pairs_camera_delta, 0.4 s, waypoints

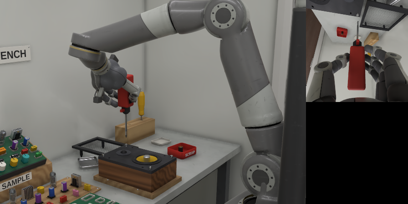R -95 -19 1326, 33 48 81, -89 -13 44, 35, tips 0 -30 174, 30 29 177, 0 29 178, -30 28 177. Base. Camera 1341, 1 -97 -23

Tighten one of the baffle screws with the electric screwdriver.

position x=+0 y=+10 z=-1 rotation rx=-0.1 ry=+1.2 rz=+0.1 grip=-15 thumb thumb_x=+0 thumb_y=+36 thumb_z=-17 index index_x=+0 index_y=-22 index_z=-7 middle middle_x=+0 middle_y=-23 middle_z=-7 ring ring_x=+0 ring_y=-20 ring_z=-6 | base forward=+0 left=+0 turn_left=+0.0
